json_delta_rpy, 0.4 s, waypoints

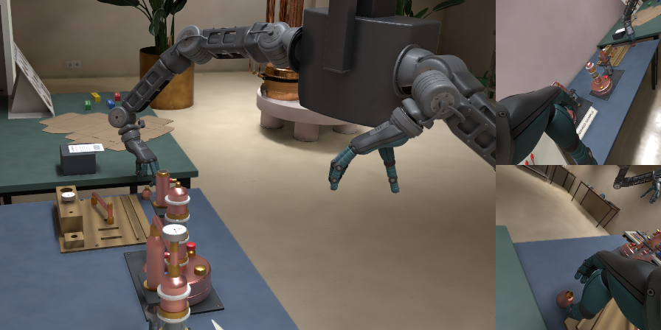R 205 -655 60, 1 0 -100, -6 100 0, 50, tips 15 14 124, 24 79 125, 6 79 125, -10 40 66. L 390 300 397, 0 0 -100, -58 82 0, 96, tips 15 12 123, 21 -106 124, 4 -106 125, -13 -107 122. Base. Camera 1390 920 851, -68 -64 -35, -70 71 5

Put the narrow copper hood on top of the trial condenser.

{"right": {"position": {"x": 0.1, "y": -0.6, "z": -39.4}, "rotation": {"roll": -0.1, "pitch": 0.1, "yaw": -0.1}, "thumb": {"thumb_x": -0.1, "thumb_y": 0.0, "thumb_z": 0.2}, "index": {"index_x": 0.5, "index_y": -0.5, "index_z": 0.5}, "middle": {"middle_x": 0.0, "middle_y": -0.9, "middle_z": -0.5}, "ring": {"ring_x": 0.0, "ring_y": 0.0, "ring_z": -0.6}}, "left": {"position": {"x": 0.1, "y": 0.0, "z": 0.0}}}
